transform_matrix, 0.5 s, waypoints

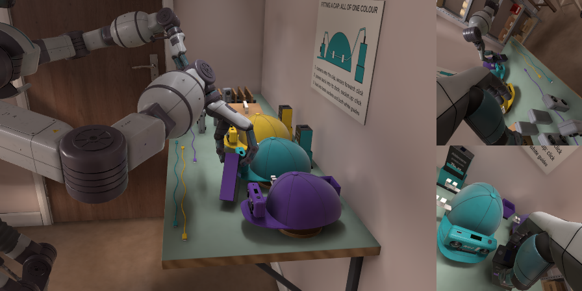R 805 -98 124, -6 -17 -98, 93 -36 1, 41, tips 22 27 153, 30 88 154, 6 88 154. L 688 484 245, 43 0 -90, -1 100 -1, 73, tips 21 -11 153, 30 -104 155, 6 -105 155. Base. Camera 669 -1065 573, 9 92 -39, 100 -9 0
right matrix: 0.354 0.933 -0.061 0.805 0.917 -0.359 -0.174 -0.098 -0.184 0.006 -0.983 0.124; gripper: 0.041; thumb: 0.022 0.027 0.153; index: 0.030 0.088 0.154; middle: 0.006 0.088 0.154
left matrix: -0.903 -0.006 0.430 0.688 -0.007 1.000 -0.002 0.484 -0.430 -0.005 -0.903 0.245; gripper: 0.073; thumb: 0.021 -0.011 0.153; index: 0.030 -0.104 0.155; middle: 0.006 -0.105 0.155
base: 0.000 0.000 0.000

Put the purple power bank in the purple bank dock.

right matrix: 0.354 0.933 -0.061 0.805 0.917 -0.360 -0.174 -0.098 -0.184 0.006 -0.983 0.123; gripper: 0.021; thumb: 0.024 0.055 0.146; index: 0.030 0.069 0.150; middle: 0.006 0.077 0.151
